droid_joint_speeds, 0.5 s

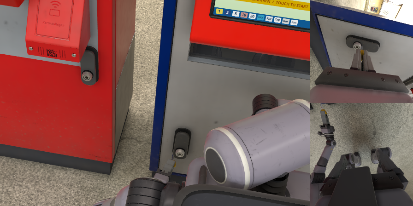R joints 99 11 -86 104 -80 93 -86, 341 2 646, 0 0 -100, 0 -100 0, 94. L joints 20 26 -63 54 -108 -42 69, 533 228 312, 98 -20 -7, 8 1 100, 9. Torso joints 10. Camera -577 186 1750, 70 7 -71, 17 -98 6

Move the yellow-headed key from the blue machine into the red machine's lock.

[0.00, 0.00, 0.00, 0.00, 0.00, 0.00, 0.00, 0.00, -0.15, 0.70, 0.22, 0.80, 0.26, 0.22, -0.11, 1.00, 0.000]
